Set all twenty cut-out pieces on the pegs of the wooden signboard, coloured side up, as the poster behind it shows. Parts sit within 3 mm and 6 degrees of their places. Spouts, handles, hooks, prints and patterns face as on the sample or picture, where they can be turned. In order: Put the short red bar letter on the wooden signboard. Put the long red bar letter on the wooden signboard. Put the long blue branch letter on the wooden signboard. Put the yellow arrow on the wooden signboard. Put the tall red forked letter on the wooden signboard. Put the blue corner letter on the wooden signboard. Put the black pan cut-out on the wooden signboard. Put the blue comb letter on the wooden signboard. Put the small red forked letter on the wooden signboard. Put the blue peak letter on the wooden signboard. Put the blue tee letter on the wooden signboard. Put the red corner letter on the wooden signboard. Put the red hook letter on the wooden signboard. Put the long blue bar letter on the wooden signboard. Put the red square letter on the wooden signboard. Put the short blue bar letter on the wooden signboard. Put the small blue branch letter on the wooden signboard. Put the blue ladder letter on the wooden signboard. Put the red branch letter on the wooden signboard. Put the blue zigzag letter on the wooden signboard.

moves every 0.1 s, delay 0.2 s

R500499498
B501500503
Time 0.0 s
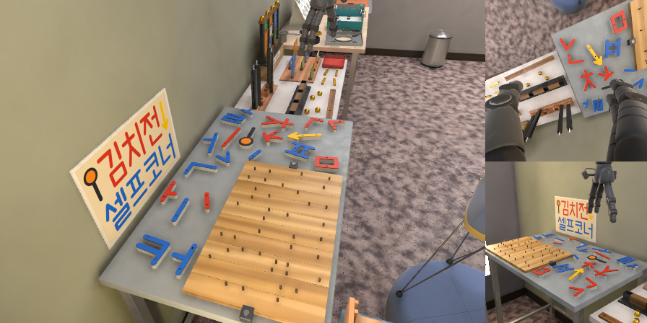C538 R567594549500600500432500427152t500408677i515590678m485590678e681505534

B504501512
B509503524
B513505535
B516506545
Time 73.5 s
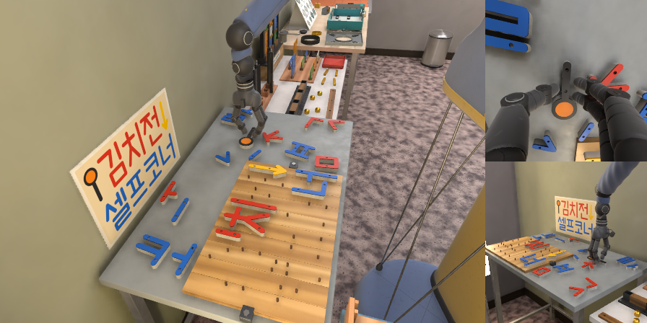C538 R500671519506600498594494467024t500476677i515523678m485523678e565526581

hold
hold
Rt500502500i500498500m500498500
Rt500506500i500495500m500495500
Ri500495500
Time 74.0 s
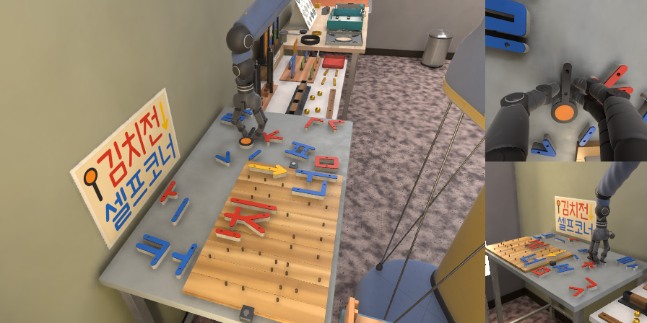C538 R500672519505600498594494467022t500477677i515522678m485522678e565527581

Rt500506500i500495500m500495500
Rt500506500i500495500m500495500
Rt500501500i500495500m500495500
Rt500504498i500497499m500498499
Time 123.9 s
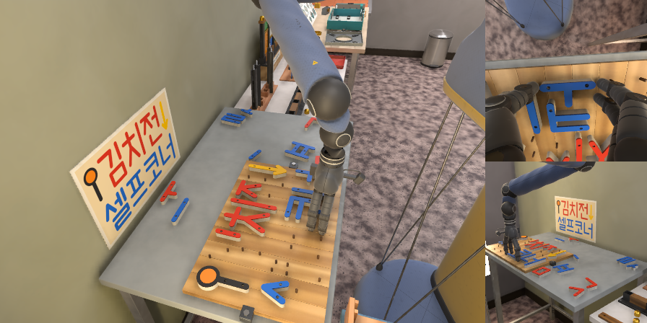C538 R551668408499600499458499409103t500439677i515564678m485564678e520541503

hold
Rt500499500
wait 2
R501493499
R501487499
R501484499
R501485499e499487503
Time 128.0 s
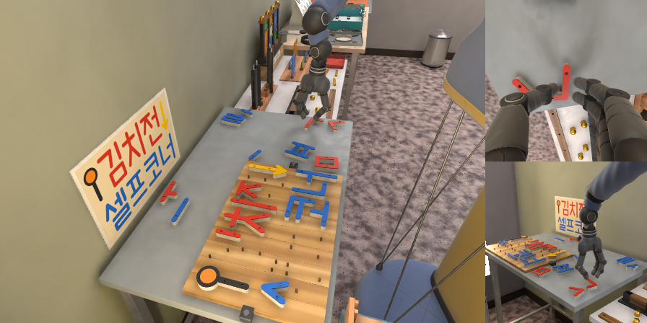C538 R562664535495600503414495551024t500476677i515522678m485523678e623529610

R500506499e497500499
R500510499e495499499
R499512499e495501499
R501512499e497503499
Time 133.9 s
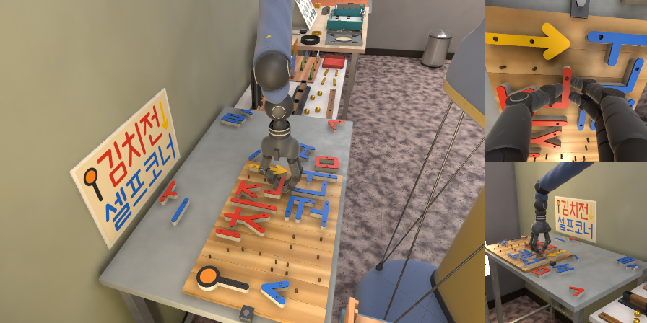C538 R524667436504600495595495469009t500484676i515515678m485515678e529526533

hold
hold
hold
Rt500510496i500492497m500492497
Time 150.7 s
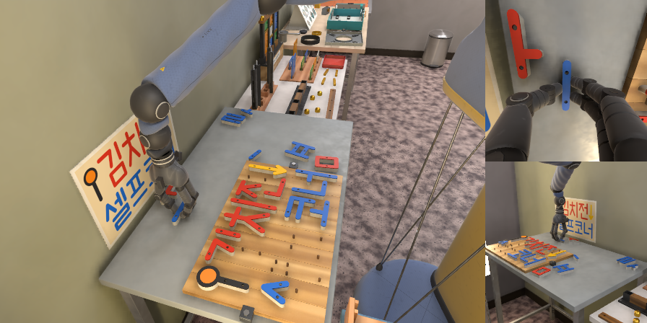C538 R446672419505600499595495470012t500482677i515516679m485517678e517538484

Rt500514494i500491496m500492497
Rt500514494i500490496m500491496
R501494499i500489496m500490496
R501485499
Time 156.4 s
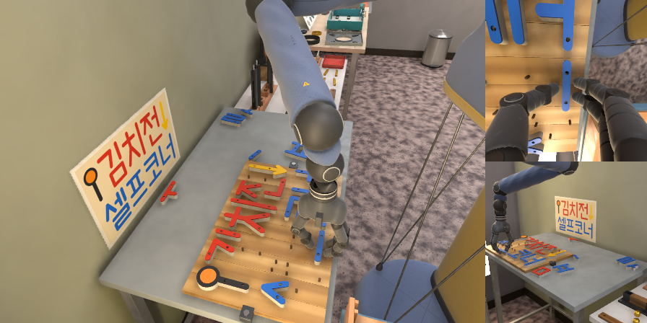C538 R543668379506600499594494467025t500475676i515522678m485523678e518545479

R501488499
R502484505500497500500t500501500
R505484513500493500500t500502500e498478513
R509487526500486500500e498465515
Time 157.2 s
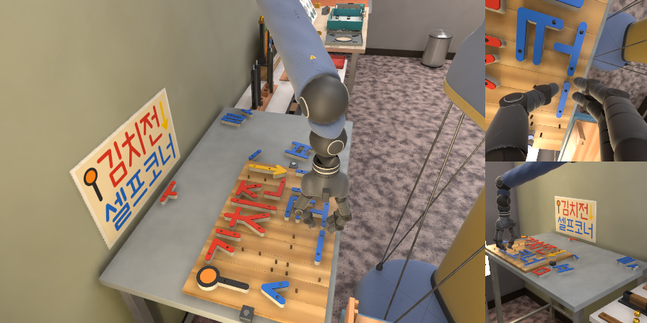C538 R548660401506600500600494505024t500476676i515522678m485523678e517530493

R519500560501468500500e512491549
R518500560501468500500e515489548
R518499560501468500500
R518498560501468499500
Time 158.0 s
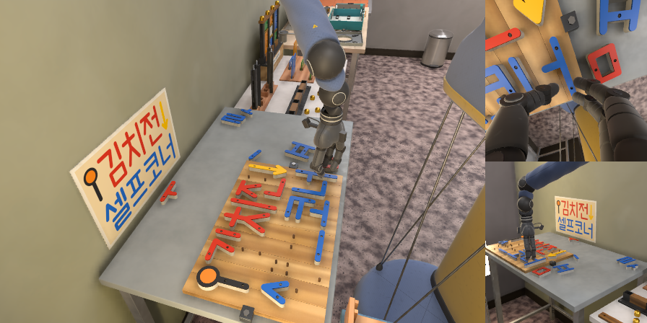C538 R561660456502600504552495585024t500476676i515522678m485523678e533523540

R513506544501476500500
R510507531501482499500
R507507518501489499500e521509525
R503504508500495500500e514509516
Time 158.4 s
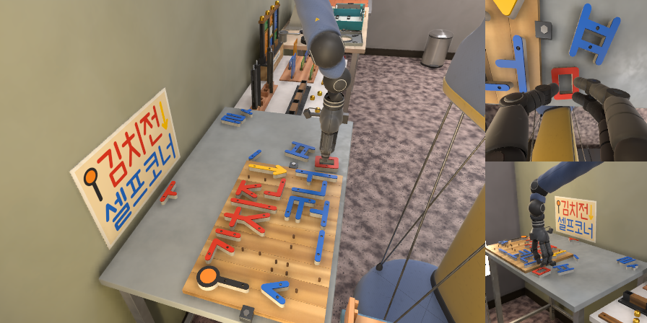C538 R566663473501600505522495597024t500476676i515522678m485523678e545523560

R501502502e506505509
Re505502504
hold
hold
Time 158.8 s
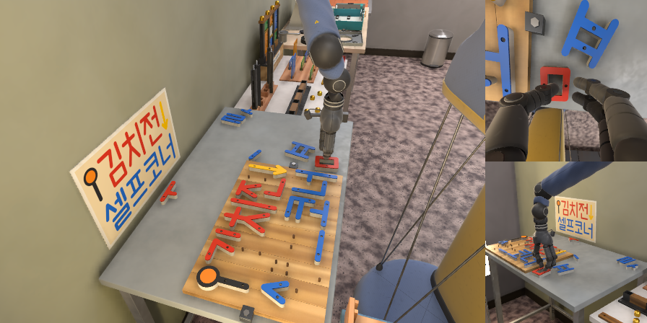C538 R566664475501600505519495598024t500476676i515522678m485523678e548526563

R502501499501500500500
hold
R501500499
R501504499e507511509
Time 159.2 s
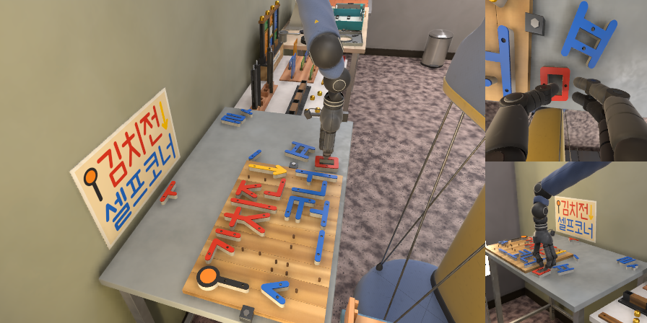C538 R566664475501600506519494598024t500476676i515522678m485523678e547525562

R502509500e510519510
R502513500e511524511
R501513499e509521509
R501510499e505511505
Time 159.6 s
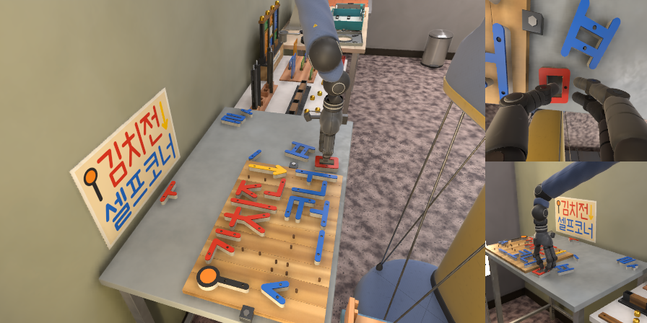C538 R566668475501600506519494598024t500476676i515522678m485523678e550532565

R501506499
hold
hold
R501499499i500499500
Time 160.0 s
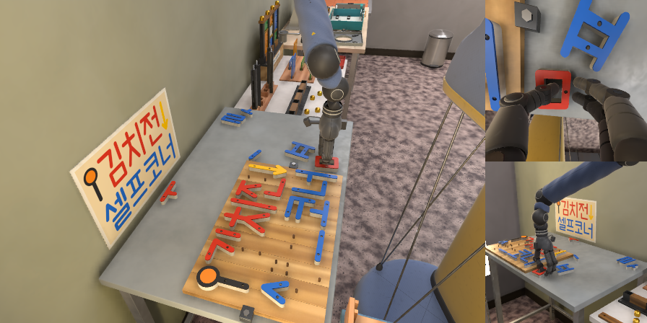C538 R566672475501600506519494598024t500476676i515522678m485523678e550535565

Rt500504500i500495500m500496500
hold
Rt500504500i500494499m500496500
Rt500504500i500494499m500496500
Rt500504500i500495500m500496500
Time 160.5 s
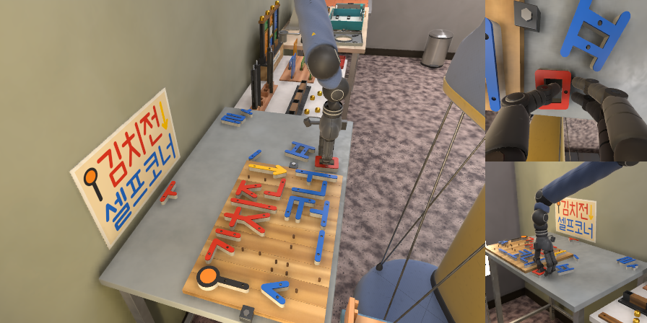C538 R566672475501600506519494598017t500479676i515518678m485519678e550536565

Rt500499500i500501500m500496500
Rt500499500i500501500m500499500
Rt500506498i500496498m500497499
Rt500512496i500491497m500494498
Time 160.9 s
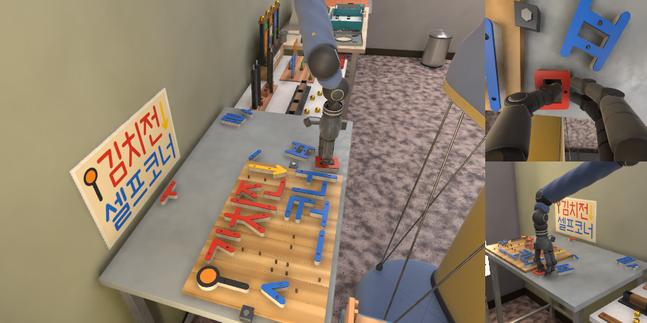C538 R566672475501600506519494598014t500480677i515516678m485516678e550536565

Rt500514494i500489496m500490496
R501493499t500512495
R501484499t500512495
R498478494500502500500
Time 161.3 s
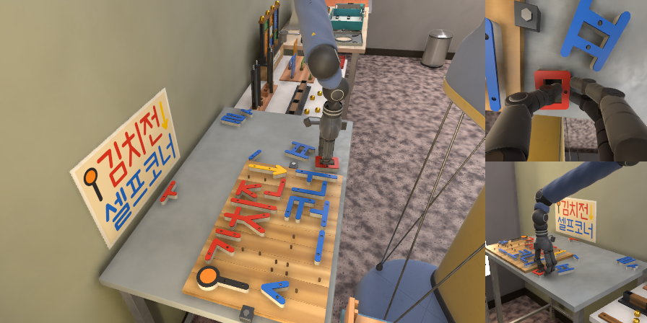C538 R566672475501600506519494598010t500483676i515515677m485515678e550535565

R493475487500506500500
R485477477500511500500
R478483466500517500500e477488472
R472490458501521500500e470493461
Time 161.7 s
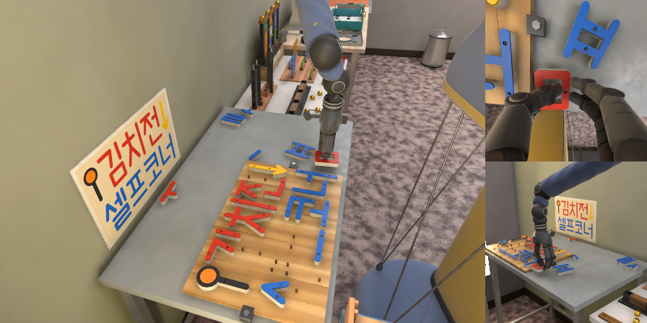C538 R564662472501600505526495597010t500483676i515514677m485515678e546529561

R469495453501523500500e470498460
R469498451500524500500e475504462
R469499452500524500500e478506463
R469499452500524501500e479504463
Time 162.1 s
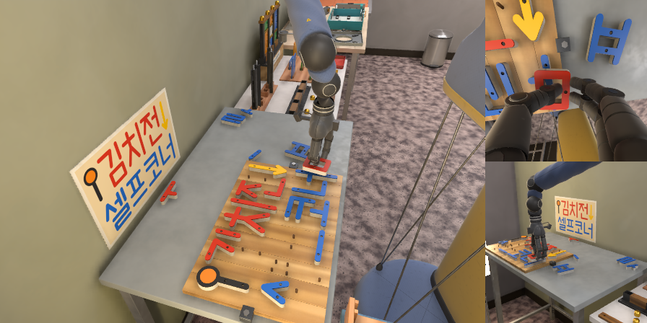C538 R552659453503600506555494583010t500483676i515514677m485515678e533527541

R468498451499524501500
R468498451499524501500
R468499452500525501500
R468499452500525501500
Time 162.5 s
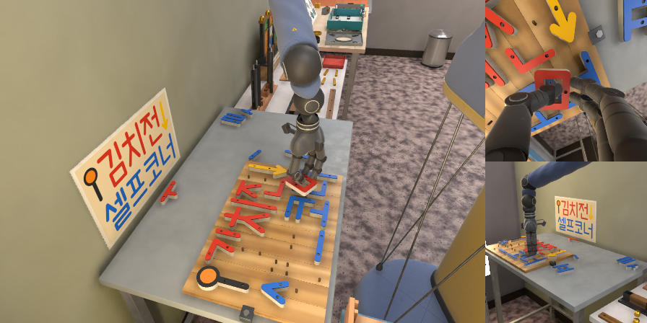C538 R538659431505600504582494557010t500483676i515514677m485515678e525530523

R469499452500524501500e488507462
R469499452500524500500e488501458
R468498451499524501500e488489455
R469499452499524501500e491497459
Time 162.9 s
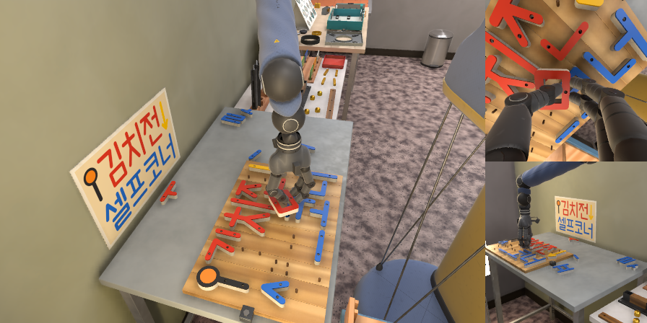C538 R525659410507600503597493523010t500483676i515514677m485515678e520532504

R469500453500523501500e494509462
R473504458500521501500e496515465
R477506464500518501500e497514468
R484506474499513501500e499512479
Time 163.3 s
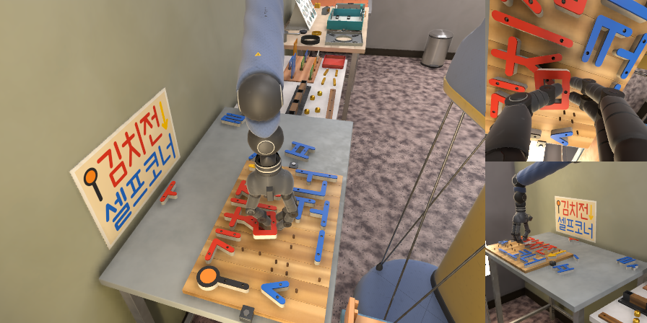C538 R510660386507600500598493483010t500483676i515514677m485515678e517533485

R491507484499508501500
R496504493
R500501498500501501500
hold
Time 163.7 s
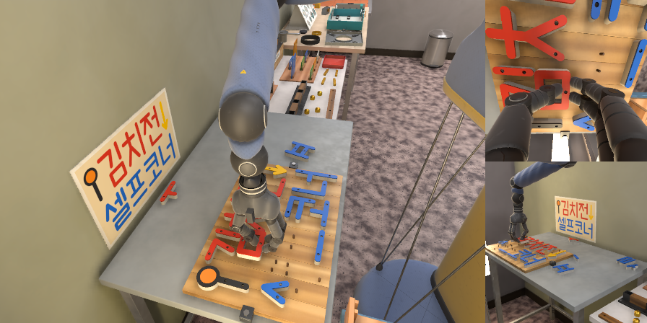C538 R505663378507600499595493470010t500483676i515514677m485515678e517537478

R501499499500500501500
hold
hold
R501500499
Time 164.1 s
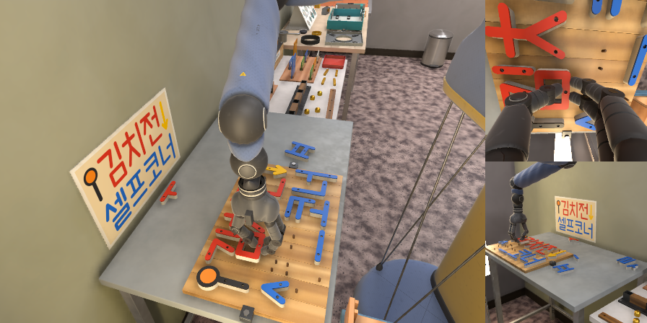C538 R505663378506600498595494470010t500483676i515514677m485515678e517537478

R501502499501501501500
R502504498501502501500
R502504498
R501504499
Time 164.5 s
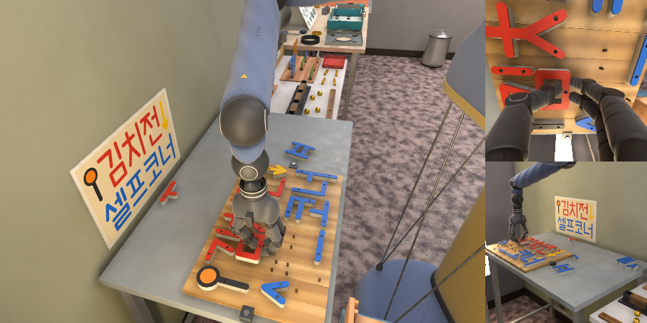C538 R505665378505600499595495468010t500483676i515514677m485515678e517538477

R501504500
R501504499
R501504499
R501504499
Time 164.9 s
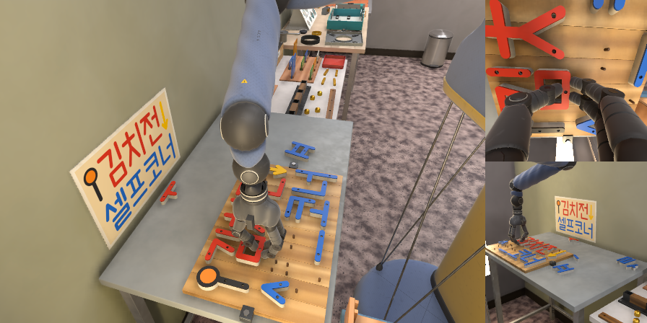C538 R505667378505600499595495468010t500483676i515514677m485515678e517540477

R501503499
R501502499
hold
R501499499
hold
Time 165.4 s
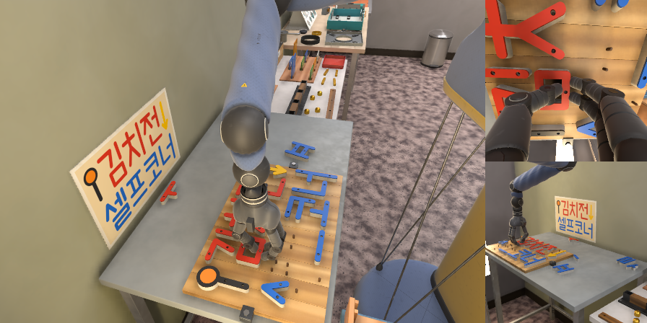C538 R505668378505600499595495468009t500483676i515514677m485515677e517541477

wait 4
Rt500511496
Rt500505498i500495498m500496498
Rt500499500i500501500m500501500
Rt500498500i500502500m500502500
Rt500498500i500503500m500503500
Rt500497500i500504500m500504500
Rt500497500i500503500m500503500
Rt500498500i500503500m500502500
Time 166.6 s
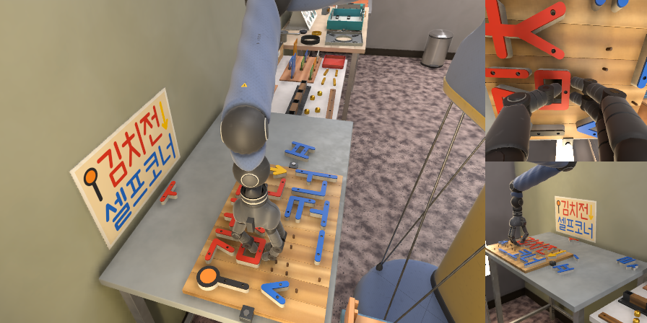C538 R505668378505600499595495468017t500479676i515518678m485519677e517541477

Rm500501500
R500495500
R500488500i500501500m500501500
R501484505500496500500t500499500i500501500
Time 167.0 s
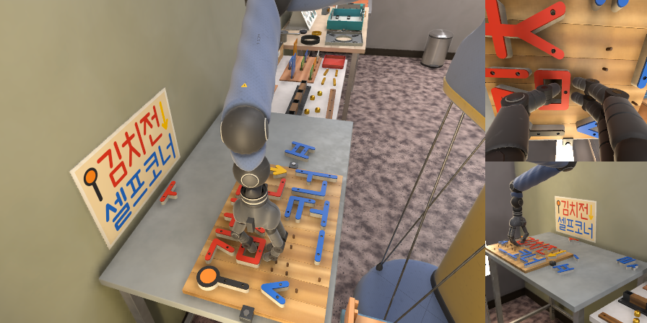C538 R505667378505600499595495468020t500478676i515521678m485520677e517540477

R502484513500490500500
R503487527500481499500m500501500
R504490541500470499500
R504493552500463500500i500501500
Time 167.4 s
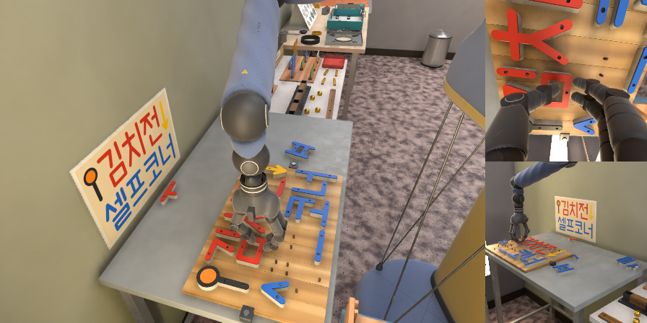C538 R505661387506600500599494490022t500477676i515521678m485521678e517534483

R504497559500459500500e506474541
R504499561500457499500
R504498561500456499500
R505499560500456500500
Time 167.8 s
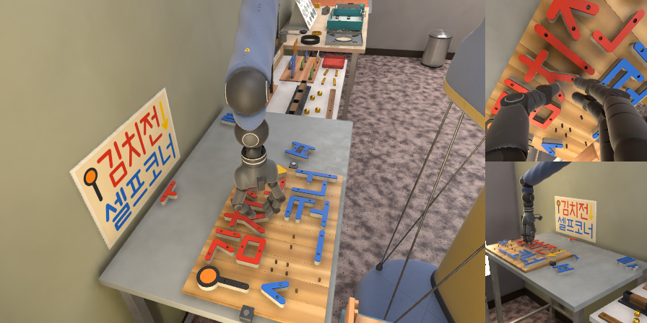C538 R506660413505600503586495550023t500477676i515522678m485522678e519523502

R505499559501457500500e513477540
R505499559501458500500e514477536
R504498558501459499500
R504499557500459499500
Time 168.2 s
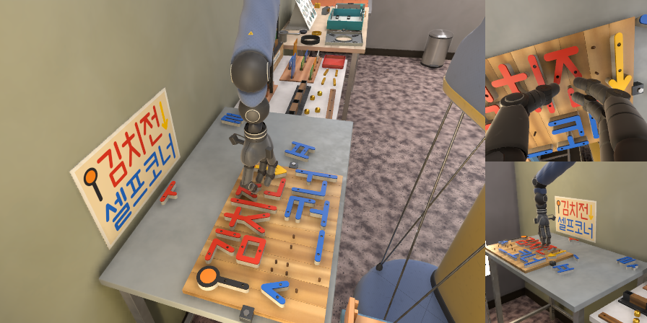C538 R506660440502600505538495592023t500477676i515522678m485522678e524513520

R504499556500459500500
R505499556500460500500e522484537
R504499555501461500500
R504500552501462500500
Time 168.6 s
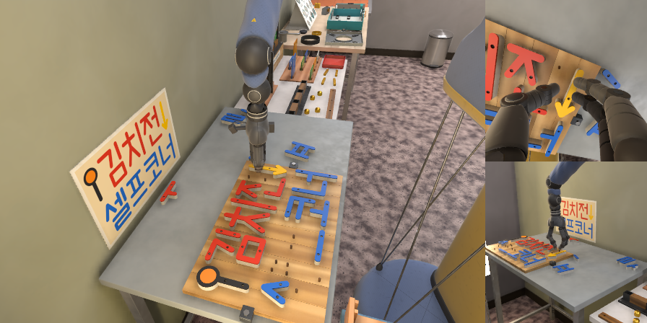C538 R507660462499600505485495599023t500477676i515522678m485522678e533505538

R504503547500465500500e528510544
R504507540500471500500e531529548
R503508528501481500500e524528536
R502506515501489500500e512519517
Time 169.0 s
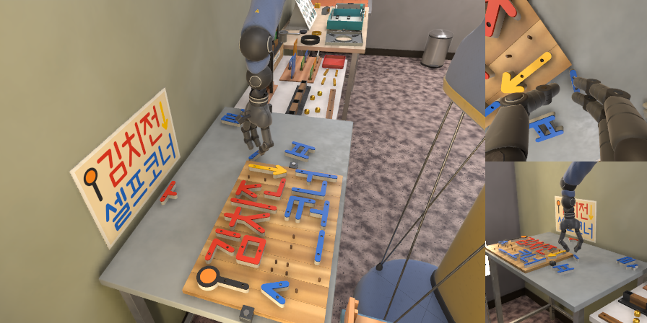C538 R507663485496600504435495576023t500477676i515522678m485522678e544507557

R500502504501495500500e504509506
hold
hold
hold
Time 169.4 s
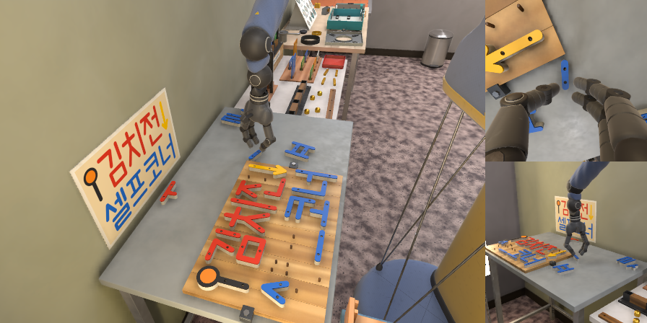C538 R507664488496600504430494571023t500477676i515522678m485522678e547512562

hold
hold
R501504500e501509502
R502509500500501500500e503517505
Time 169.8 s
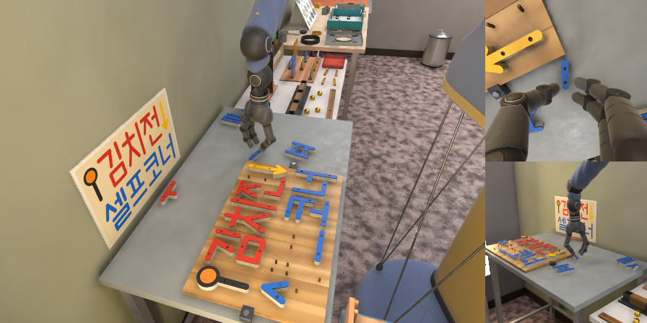C538 R507665488496600504430494571023t500477676i515522678m485522678e548512562

R502512499e504523506
R502512500500501500500e502520506
R501509500
R500506499
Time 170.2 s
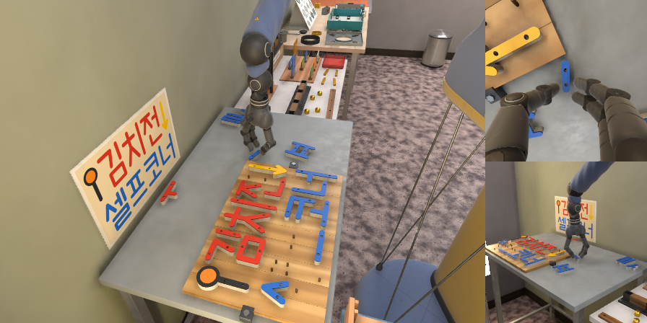C538 R508670488497600504431495572023t500477676i515522678m485522678e548519564

hold
hold
R501498499
hold
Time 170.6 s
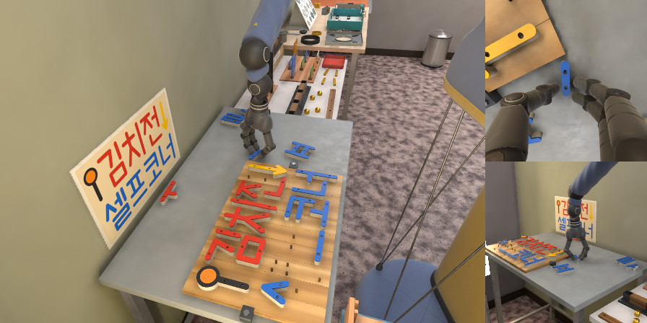C538 R508672488497600504431495572023t500477676i515522678m485522678e548521563

Rt500503500i500497500m500497500
Rt500504500i500496500m500496500
Ri500496500
Rt500504500i500496500m500496500
Rt500504500i500496500m500496500
Rt500504500i500496500m500496500
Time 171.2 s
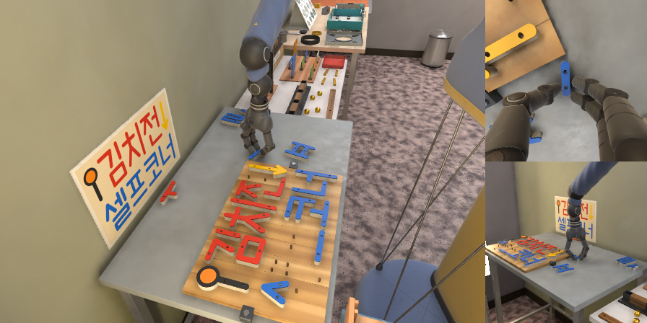C538 R508672488497600504431495572015t500481676i515518678m485518678e548521563

Rt500499500i500496500m500496500
Rt500502499i500499499m500499499
Rt500508497i500496498m500496498
Rt500513495i500493497m500493497
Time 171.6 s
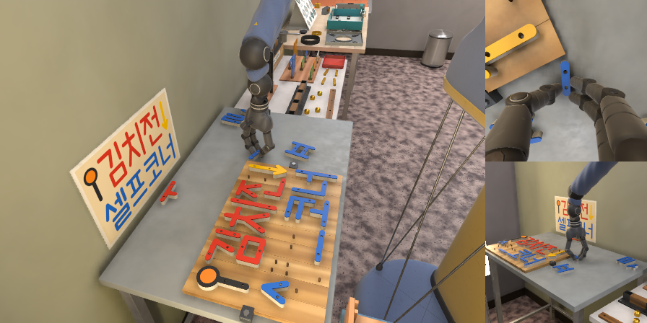C538 R508672488496600504431495572011t500482676i515515678m485515678e548521563

R501497499t500513495i500491497m500491497
R501489499
R501481498500501501500i500490496
R501476492500508500500
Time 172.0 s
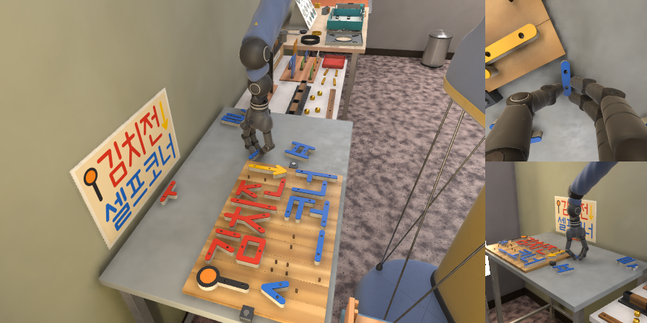C538 R508670488496600504431495572008t500485676i515515678m485515677e548520564

R502475484500516500500
R501479473501526500500e491504490
R501486465501535500500
R501493461500539499500
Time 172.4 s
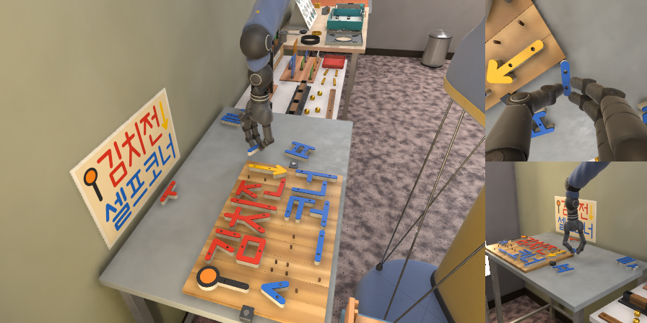C538 R508660482497600505450494587008t500485676i515515677m485515677e547518562

R501497460500541500500
R501498461500541500500e481513474
R501498461500541500500e482513474
R501499461500541500500e483513474
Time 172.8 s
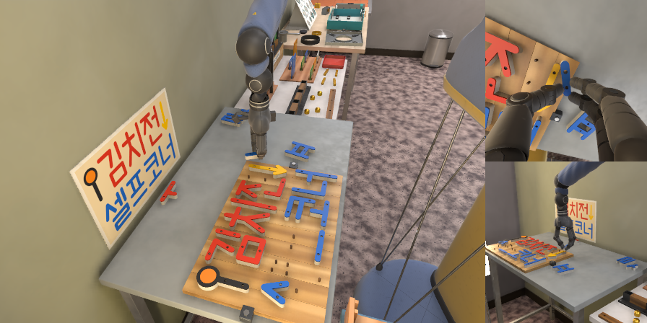C538 R509659465501600506509494599008t500485676i515515677m485515677e539523551

R502499460500542500500
R501498459500542500500
R501499459500543500500
R501499459500543500500
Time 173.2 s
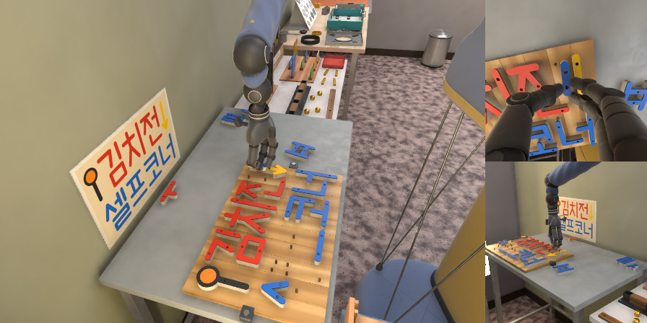C538 R510659447504600504566494575008t500485676i515515677m485515677e532529539

R502499459500543500500e490516477
R502499459500543500500e490515475
R502499458500544501500
R501499458500545501500
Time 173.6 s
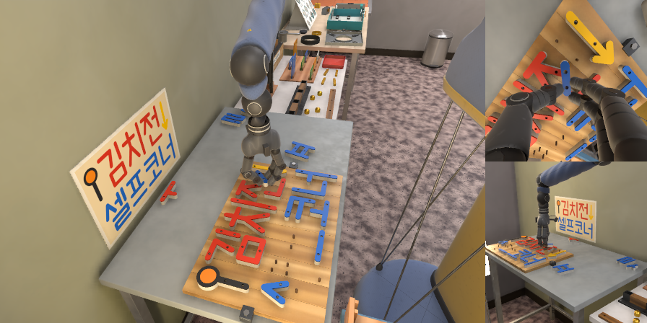C538 R511659430506600501598494518008t500485676i515515677m485515677e527536527

R501498458499545500500
R502499458499545500500
R502499458500545500500e493517472
R502499457500545500500e493515470
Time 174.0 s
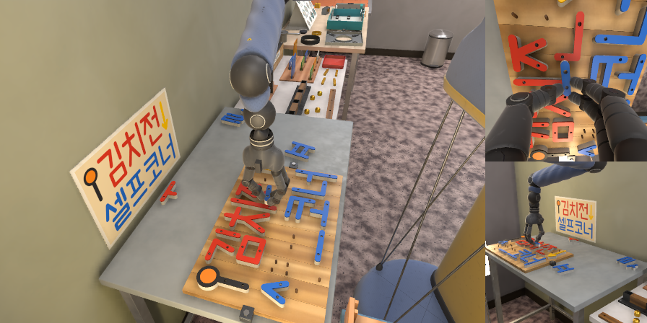C538 R512659409505600496583494445008t500485676i515515677m485515677e525544516

R502499457500545501500
R502499458500544501500
R503500457500545500500
R502500457500545500500
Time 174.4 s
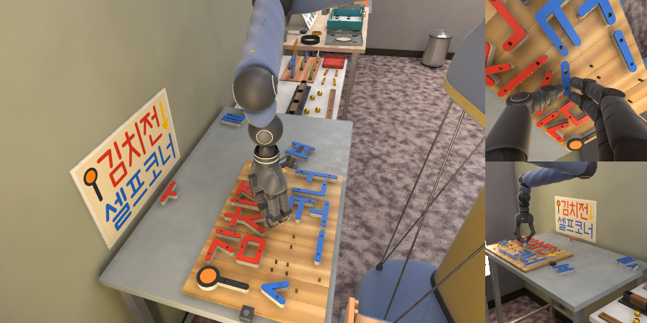C538 R513659392502600494538494408008t500485676i515515677m485515677e522551502

R502503460500542501500e494502463
R501506465500537501500e490480462
R502507473499527501500e492479472
R502507484499517501500e496489483
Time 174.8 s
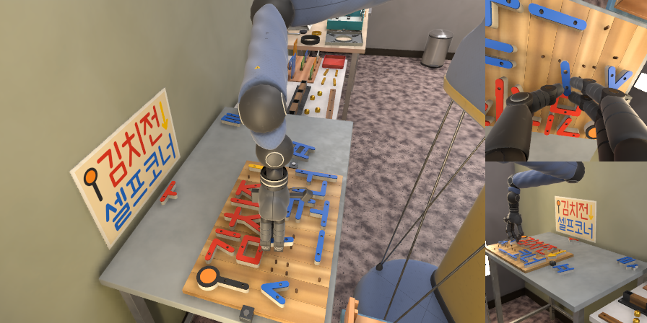C538 R513661375498600495475494403008t500485676i515515677m485515677e520551484

R501504493499509500500e498494491
Re500500499
R501499499500500500500
hold
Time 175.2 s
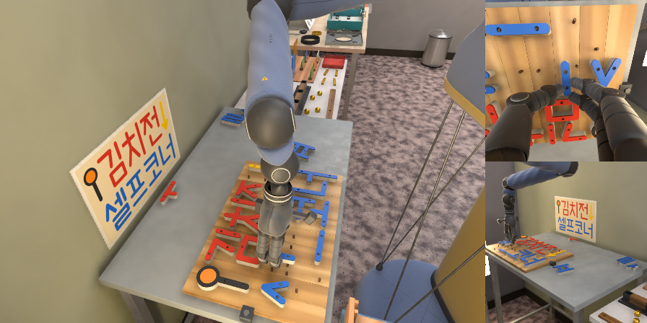C538 R514663371497600494460494409008t500485676i515515677m485515677e519548480

hold
R501500499500501500500e499497498
R501502499500503500500e499495498
R501503499e499494497
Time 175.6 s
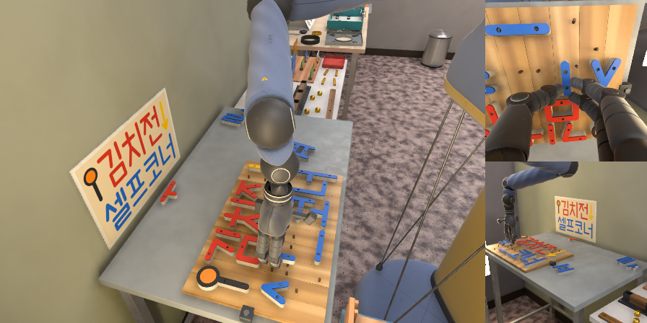C538 R514663371497600495459494409008t500485676i515515677m485515677e518547479

R501503499e498491494
R501504499i500491497m500490496e499496496
R501504499e500501498
R501505500
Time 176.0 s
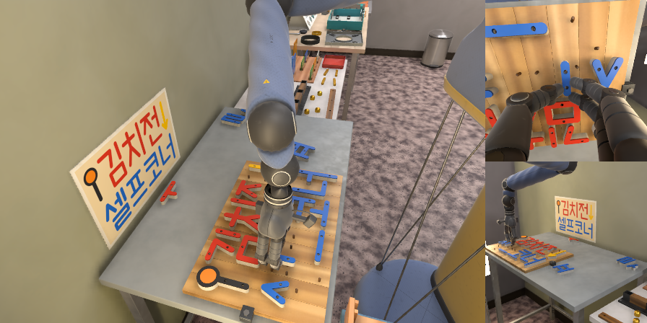C538 R514665371497600495457494410008t500485676i515515677m485515677e518544477

R501505500
R501504499
R501503499
R501502499
